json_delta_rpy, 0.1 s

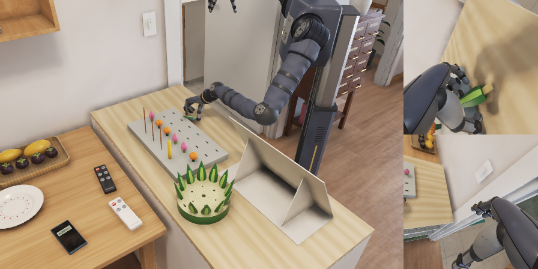R 402 -181 455, 0 0 -100, 100 0 0, 96, tips 15 -12 123, 21 106 124, 4 106 125, -13 107 122, -28 104 102. L 532 105 22, 33 26 -91, -66 75 -2, 39, tips 15 -10 116, 15 -84 116, 6 -43 74, -10 -40 66, -21 -39 60. Base. Camera 412 1485 959, 4 -80 -60, -100 -6 2

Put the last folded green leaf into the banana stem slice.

{"left": {"position": {"x": -0.2, "y": 0.5, "z": 3.3}, "rotation": {"roll": -3.2, "pitch": 4.5, "yaw": -0.5}}}
